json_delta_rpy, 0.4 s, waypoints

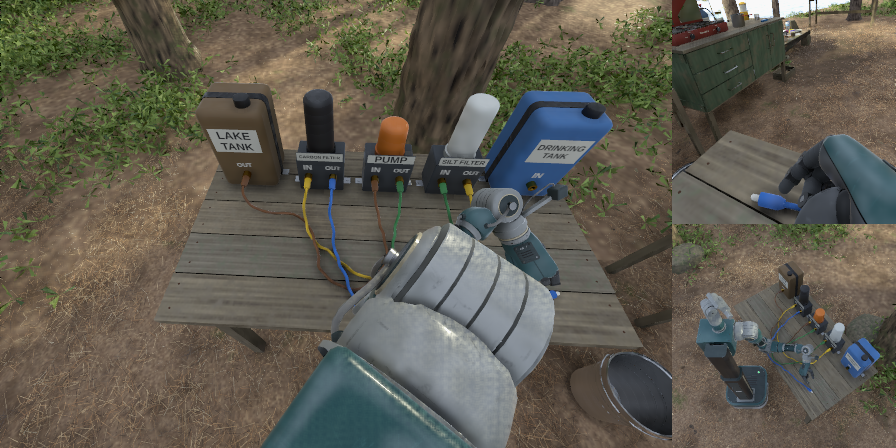R -137 -559 884, -47 -46 -75, -70 71 1, 19, tips 15 23 125, 15 71 125, 6 43 74, -10 40 66, -22 39 59. Base. Head -53 56. Camera 93 -62 1461, 34 -44 -83, -80 -60 0

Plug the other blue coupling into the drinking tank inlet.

{"arm": {"position": {"x": -28.5, "y": 25.8, "z": -25.5}, "rotation": {"roll": 0.0, "pitch": 0.1, "yaw": 0.0}, "grip": 0.21, "thumb": {"thumb_x": 0.0, "thumb_y": -0.2, "thumb_z": -0.2}, "index": {"index_x": -0.2, "index_y": -0.7, "index_z": -0.1}, "middle": {"middle_x": 0.4, "middle_y": 0.3, "middle_z": -0.2}, "ring": {"ring_x": -0.1, "ring_y": 0.1, "ring_z": -0.6}, "little": {"little_x": 0.9, "little_y": -0.3, "little_z": -0.2}}}
